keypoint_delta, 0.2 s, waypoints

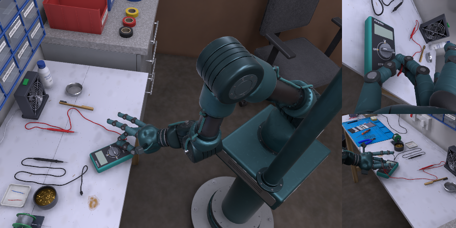R -90 837 545, -87 47 16, -30 -76 58, 0, tips 0 -6 145, 35 86 141, 12 1 147, -12 2 147, -35 86 141. Camera 1654, 7 77 63, 100 -9 0

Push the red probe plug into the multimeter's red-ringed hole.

R502501505497497495498499497t500509495i500494503m500491496r500492496l500497501
